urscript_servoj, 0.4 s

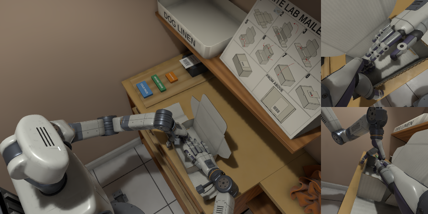R joints 39 43 -51 91 115 -51 -52, 511 -81 820, -13 53 -84, 36 81 45, 29, tips 55 104 74, 27 143 97, 4 153 102, -17 140 103, -40 123 85. L joints 41 13 -44 102 29 -105 39, 511 38 831, -29 5 -96, -94 18 29, 69, tips 15 -8 125, 21 -93 125, 4 -89 125, -12 -88 122, -28 -89 109. Torso joints 639. Base. Camera 189 -404 1894, 30 50 -81, 79 -60 -8
servoj([0.6847, 0.7466, -0.8980, 1.5815, 2.0120, -0.8945, -0.9014]) # right
rq_move(177) # right
set_thumb([0.055, 0.104, 0.074]) # right
set_index([0.027, 0.143, 0.097]) # right
set_middle([0.004, 0.153, 0.102]) # right
set_ring([-0.017, 0.140, 0.103]) # right
set_little([-0.040, 0.123, 0.085]) # right
servoj([0.7240, 0.2306, -0.7736, 1.7873, 0.4981, -1.8352, 0.6863]) # left
rq_move(73) # left
set_thumb([0.015, -0.008, 0.125]) # left
set_index([0.021, -0.093, 0.125]) # left
set_middle([0.004, -0.089, 0.125]) # left
set_ring([-0.012, -0.088, 0.122]) # left
set_little([-0.028, -0.089, 0.109]) # left
set_torso([0.639])
set_base([0.000, 0.000, 0.0000])

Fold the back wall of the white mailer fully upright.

servoj([0.6292, 0.7358, -0.8908, 1.5916, 1.9466, -0.8225, -1.0254]) # right
rq_move(176) # right
set_thumb([0.054, 0.104, 0.074]) # right
set_index([0.027, 0.143, 0.098]) # right
set_middle([0.004, 0.153, 0.103]) # right
set_ring([-0.017, 0.145, 0.098]) # right
set_little([-0.040, 0.122, 0.086]) # right
servoj([0.7217, 0.2273, -0.7783, 1.7613, 0.5028, -1.8373, 0.6819]) # left
rq_move(66) # left
set_thumb([0.015, -0.003, 0.125]) # left
set_index([0.021, -0.092, 0.125]) # left
set_middle([0.004, -0.091, 0.125]) # left
set_ring([-0.012, -0.090, 0.122]) # left
set_little([-0.028, -0.091, 0.108]) # left
set_base([0.000, 0.000, 0.0001])
